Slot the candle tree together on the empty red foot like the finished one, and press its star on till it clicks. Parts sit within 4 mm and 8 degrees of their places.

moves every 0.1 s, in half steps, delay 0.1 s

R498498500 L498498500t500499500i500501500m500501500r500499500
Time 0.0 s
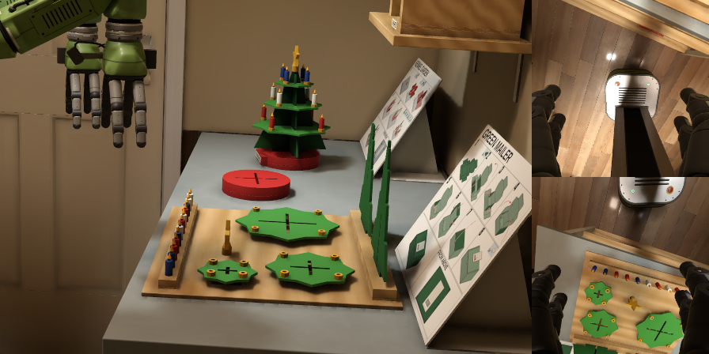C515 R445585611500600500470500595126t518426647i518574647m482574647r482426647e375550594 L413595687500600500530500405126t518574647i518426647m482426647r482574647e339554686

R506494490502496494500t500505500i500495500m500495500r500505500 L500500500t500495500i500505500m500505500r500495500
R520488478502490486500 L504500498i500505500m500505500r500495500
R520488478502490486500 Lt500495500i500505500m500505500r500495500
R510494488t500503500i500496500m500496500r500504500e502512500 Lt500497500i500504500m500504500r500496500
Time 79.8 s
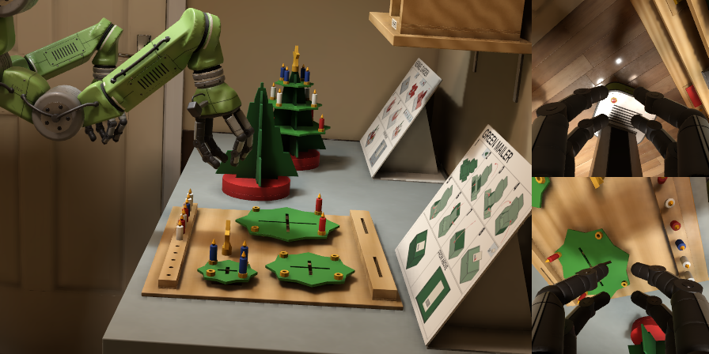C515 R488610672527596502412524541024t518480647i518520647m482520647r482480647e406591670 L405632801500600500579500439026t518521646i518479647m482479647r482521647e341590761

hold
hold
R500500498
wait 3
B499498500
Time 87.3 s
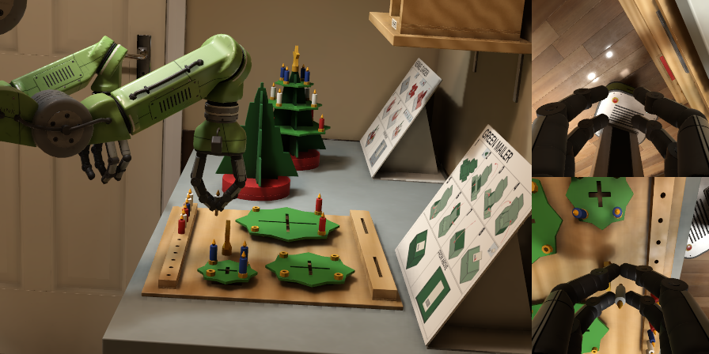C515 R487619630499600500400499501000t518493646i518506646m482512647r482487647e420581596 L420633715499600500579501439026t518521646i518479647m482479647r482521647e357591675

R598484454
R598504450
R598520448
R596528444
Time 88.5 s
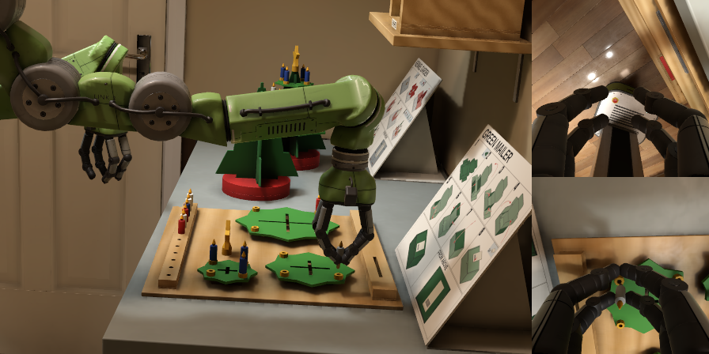C515 R539630596499600500400499500000t518493646i518506646m482512647r482487647e462570589 L420633714499600501579501439026t518521646i518479647m482479647r482521647e357590675

hold
hold
hold
R498500500502500500500
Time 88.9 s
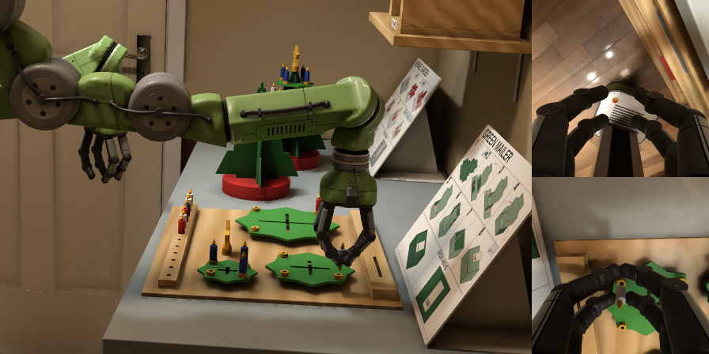C515 R539630596500600500400500501000t518493646i518506646m482512647r482487647e462570589 L420633715499600500579501439026t518521646i518479647m482479647r482521647e357590675

R496504502502500498500
R494508506500500496500
R494510508498500496500
R496510506
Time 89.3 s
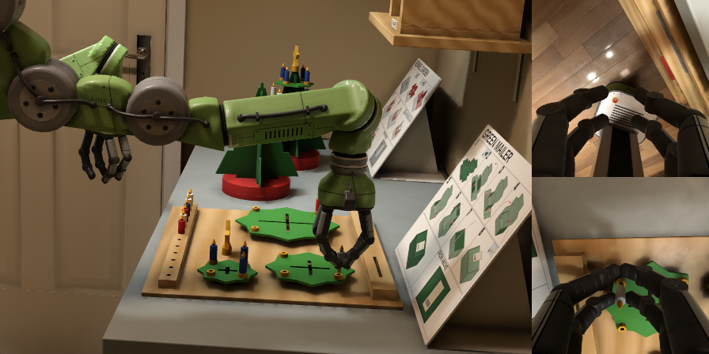C515 R539631597501600500400501500000t518493646i518506646m482512647r482487647e461571589 L420633714499600500579501439026t518521646i518479647m482479647r482521647e357590675

R496514502
R496512500500500498500
R498508500
hold
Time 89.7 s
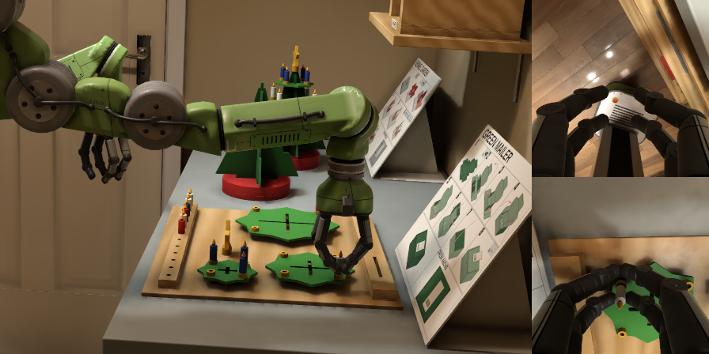C515 R538634597502600500400502501000t518493646i518506646m482512647r482487647e460573589 L420633715499600500579501439026t518521646i518479647m482479647r482521647e357590675

hold
hold
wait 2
R496496502
hold
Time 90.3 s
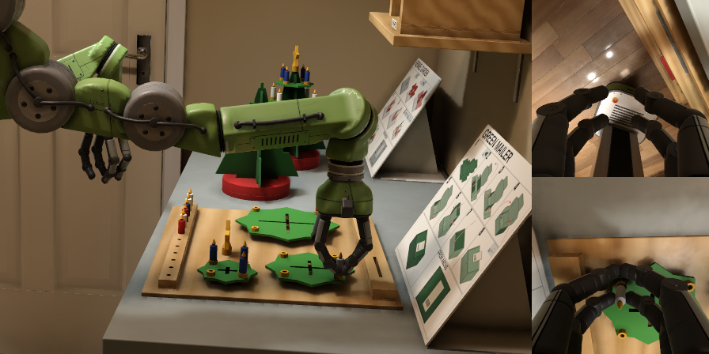C515 R539635597503600500400503501000t518493646i518506646m482512647r482487647e460574589 L420633714499600500579501439026t518521646i518479647m482479647r482521647e357590675

hold
hold
Rt500500499i500498499m500496498r500504498
R498500500t500495500i500504500m500500499r500500499
R498502500t500490501i500510501m500505500r500496500
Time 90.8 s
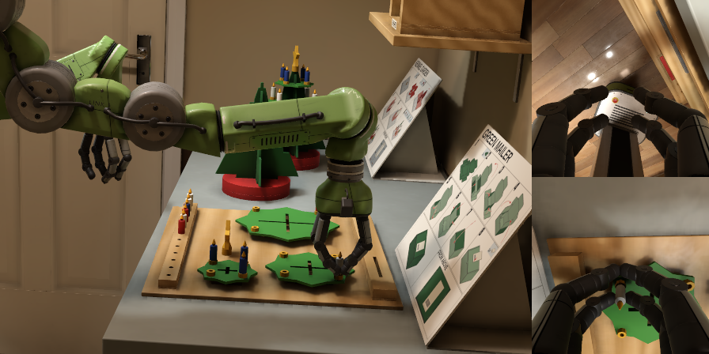C515 R538634597503600500400503501000t518493646i518506646m482512647r482487646e460574589 L420633714499600500579501439026t518521646i518479647m482479647r482521647e357590675

R496502500t500489501i500512501m500507500r500494500
R496498500i500510501
R496492500
R496474500
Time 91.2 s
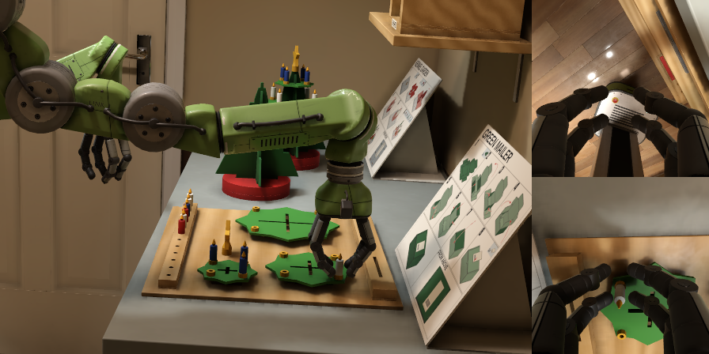C515 R538635597503600500400503501019t518482647i518517647m482518646r482482646e460574589 L420633714499600500579501439026t518521646i518479647m482479647r482521647e357590675

R490458504
R470450518500494500500
R444454534500488502500
R422460548500484502500
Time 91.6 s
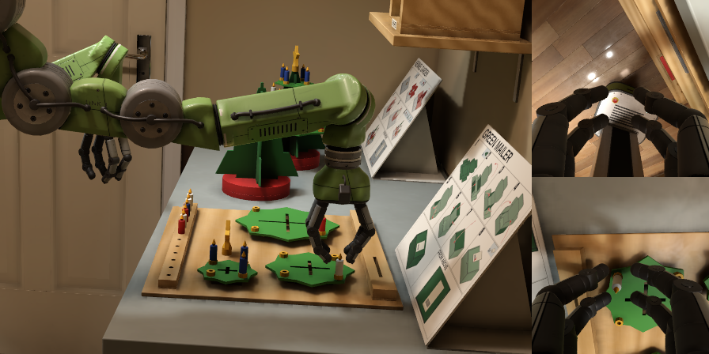C515 R536628599503600500400503499023t518481647i518519647m482519646r482481646e457573590 L420633714499600500579501439026t518521646i518479647m482479647r482521647e357590675

R410466558500482502500
R406476562500482502500
R406484564500482504500t500499500i500501500m500501500r500499500
R404494566498480504500
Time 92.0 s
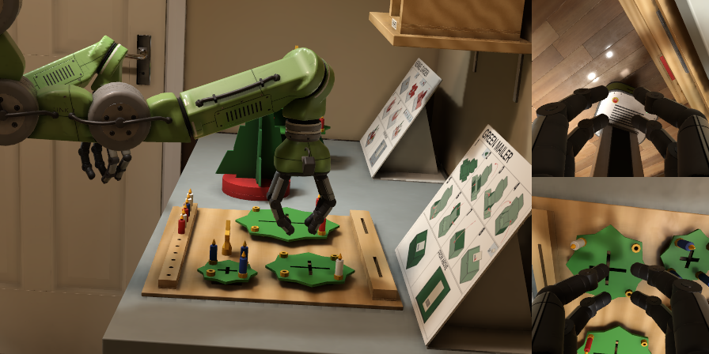C515 R519621610503600500401503487023t518481647i518519647m482519646r482481646e443576593 L420633715499600500579501439026t518521646i518479647m482479647r482521647e357590675

R404502566498480504500
R406506566500482504500
R406506566500482502500
R406510566500480502500
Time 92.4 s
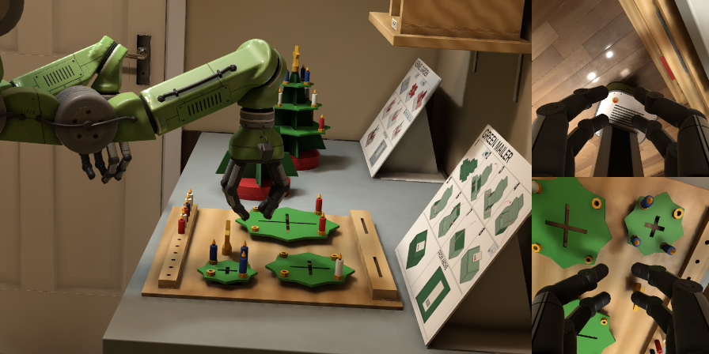C515 R499620624502600500404502473024t518480647i518520647m482520646r482480646e429579596 L420633715499600500579501439026t518521646i518479647m482479647r482521647e357590675

R408516566500480504500
R410522566500482504500
R418526564500484502500
R436524550502486502500
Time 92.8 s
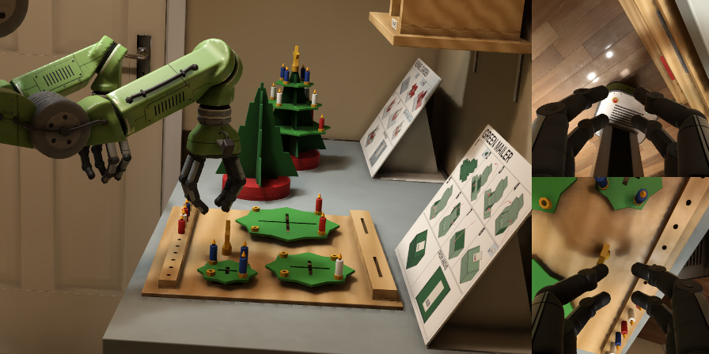C515 R480623638501600500408501461024t518480647i518520647m482520646r482480646e417582597 L420633715499600500579501439026t518521646i518479647m482479647r482521647e357590675

R456516532502490502500
R476508516
hold
hold
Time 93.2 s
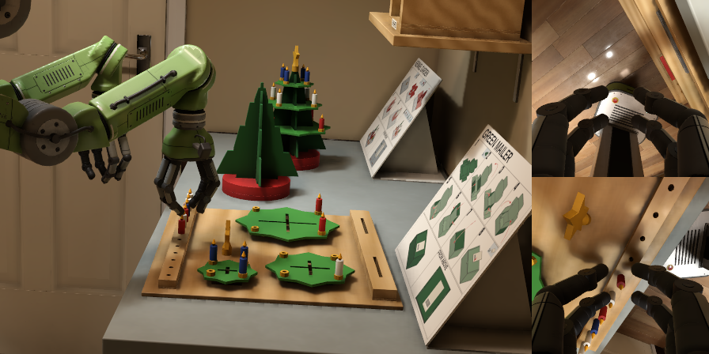C515 R470627646501600500411500454024t518480647i518520647m482520646r482480646e413585598 L420633715499600500579501439026t518521646i518479647m482479647r482521647e357590675

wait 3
R498500498
hold
R500500498
hold
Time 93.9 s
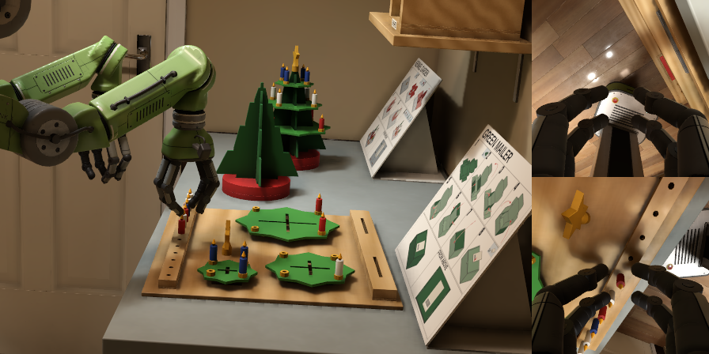C515 R470627646500600500411500454024t518480647i518520647m482520646r482480646e413585598 L420633715499600500579501439026t518521646i518479647m482479647r482521647e357590675

hold
R498518500e500502500
R498538502498498500500t500503500i500497500m500498500r500502500
R496546500t500503499i500495498m500496499r500504499
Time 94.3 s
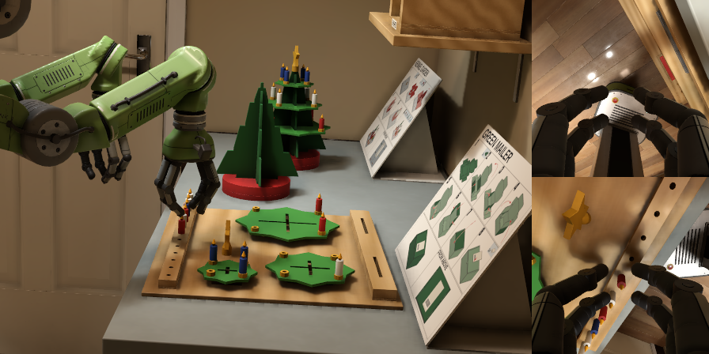C515 R470629646500600500411500454024t518480647i518520647m482520646r482480646e413585598 L420633715499600500579501439026t518521646i518479647m482479647r482521647e357590675

R498542500500500500500t500505498i500491497m500492498r500507498
R498526498t500501500i500499500m500499500r500500501
Rt500503499i500496499m500497499r500503499
Rt500499501i500503501m500502501r500498501
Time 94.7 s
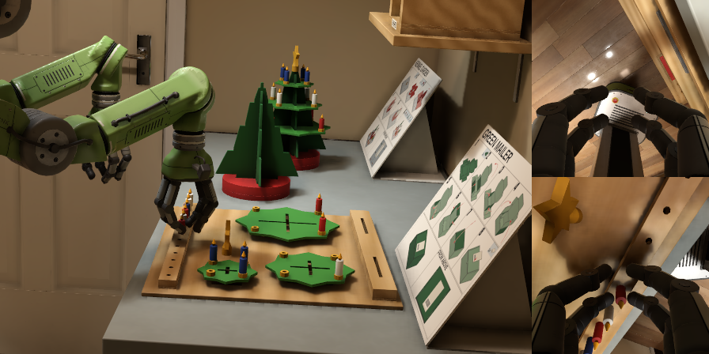C515 R470637647499600499412499453014t518484645i518514645m482515645r482485645e413589597 L420633715499600500579501439026t518521646i518479647m482479647r482521647e357590675

Rt500501500i500498500m500497500r500503499
Rt500499501i500501501m500501501r500500501
Rt500503501i500497501m500497501r500503501
Rt500503501i500497501m500497501r500503501
Rt500504500i500496500m500496500r500504500
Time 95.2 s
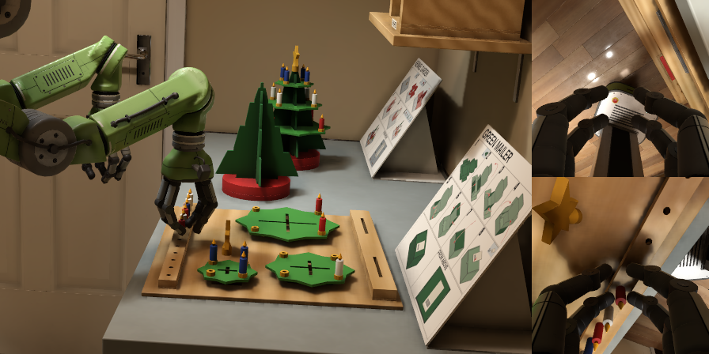C515 R469637646500600499412499453014t518484646i518514646m482515646r482485646e412589597 L420633715499600500579501439026t518521646i518479647m482479647r482521647e357590675

Rt500505500i500495500m500495500r500505500
Rt500505500i500495500m500499500r500501500
Rt500505500i500495500
Rt500505500i500495500m500500499r500500499
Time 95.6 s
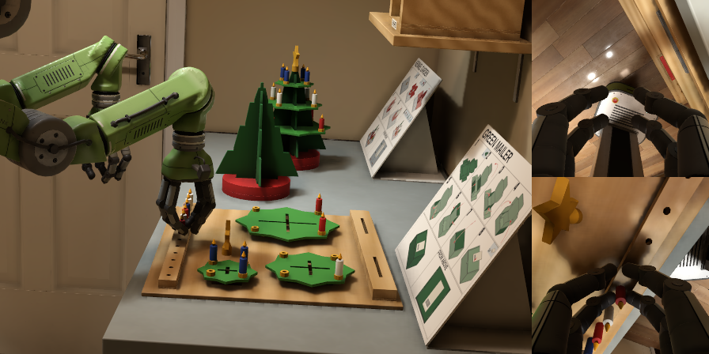C515 R470637646500600499412499453003t518490647i518509647m482513647r482487647e412589597 L420633715499600500579501439026t518521646i518479647m482479647r482521647e357590675

Rt500501499i500497499m500494498r500506498
Rt500504497i500493496m500489496r500511496
R500492500t500502498i500496497m500492497r500508497
R500482500i500497498m500493498r500507498
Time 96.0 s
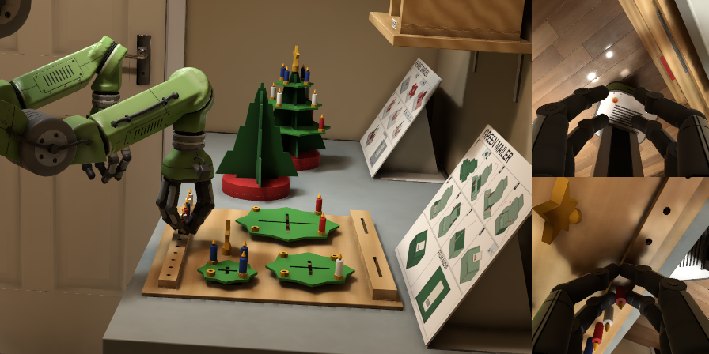C515 R470637646500600499412499453000t518493646i518505646m482512647r482488647e412589597 L420633715499600500579501439026t518521646i518479647m482479647r482521647e357590675

R500466500
R504458504500502500500
R530464526500512500500
R558478552500522500500
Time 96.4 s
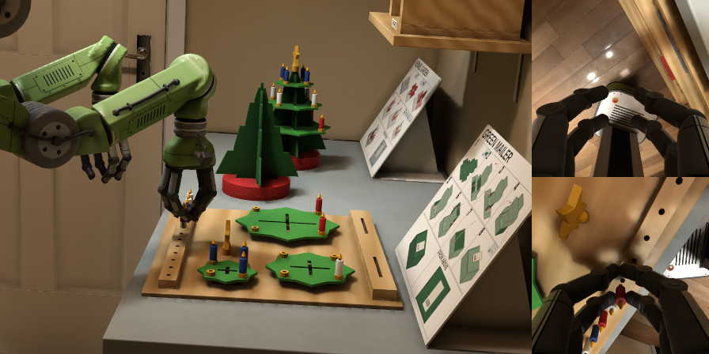C515 R471630648500600499411500455000t518493646i518506646m482512647r482487647e413586598 L420633715499600500579501439026t518521646i518479647m482479647r482521647e357590675

R570490574500528500500
R570500586502530500500
R568502590502530498500
R566502590502532498500
